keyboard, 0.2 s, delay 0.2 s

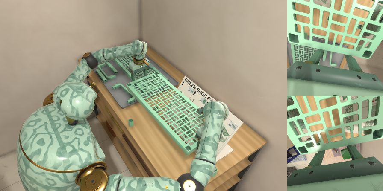R 267 806 549, 1 100 -1, 84 0 54, 70. L -31 802 1014, 0 100 2, -84 1 -54, 70. Base. Camera 1825, -1 68 73, 100 1 0

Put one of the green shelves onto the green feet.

L> x1 B 1 -14 0.0
